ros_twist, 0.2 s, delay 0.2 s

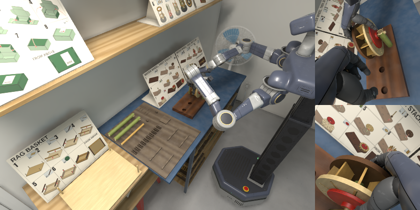R 561 46 177, -1 0 -100, 99 11 -1, 90, tips 15 -7 124, 21 99 126, 3 98 126, -13 98 122, -27 97 106. L 491 258 249, 0 0 -100, -34 94 0, 15, tips 15 -26 124, 15 -68 125, 6 -43 75, -10 -40 67, -21 -39 60. Base. Camera 91 1140 990, 47 -57 -67, -79 -61 -2

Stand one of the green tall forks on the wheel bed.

right_twist: {linear: {x: -0.002, y: -0.001, z: 0.047}, angular: {x: 0.00, y: 0.00, z: 0.00}}
right_gripper: {position: 0.091}
right_thumb: {thumb_x: 0.000, thumb_y: 0.000, thumb_z: 0.000}
right_index: {index_x: 0.000, index_y: 0.000, index_z: 0.000}
right_middle: {middle_x: 0.000, middle_y: 0.000, middle_z: 0.000}
right_ring: {ring_x: 0.000, ring_y: 0.000, ring_z: 0.000}
right_little: {little_x: 0.000, little_y: 0.000, little_z: 0.000}
left_twist: {linear: {x: 0.000, y: 0.000, z: 0.000}, angular: {x: 0.00, y: 0.00, z: 0.00}}
left_gripper: {position: 0.014}
left_thumb: {thumb_x: 0.000, thumb_y: 0.000, thumb_z: 0.000}
left_index: {index_x: 0.000, index_y: 0.000, index_z: 0.000}
left_middle: {middle_x: 0.000, middle_y: 0.000, middle_z: 0.000}
left_ring: {ring_x: 0.000, ring_y: 0.000, ring_z: 0.000}
left_little: {little_x: 0.000, little_y: 0.000, little_z: 0.000}
cmd_vel: {linear: {x: 0.000, y: 0.000}, angular: {z: 0.00}}
